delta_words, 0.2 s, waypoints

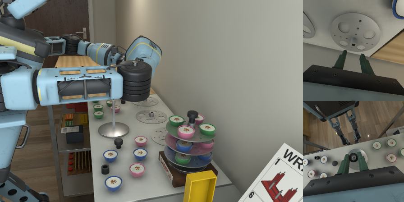R -141 316 898, -55 82 -15, -27 0 96, 25. L -16 442 1261, 56 81 16, -28 1 96, 40. Camera 507, 2 37 93, 100 -5 0

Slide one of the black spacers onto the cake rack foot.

R down 6 near 2 close 24 L down 12 near 3
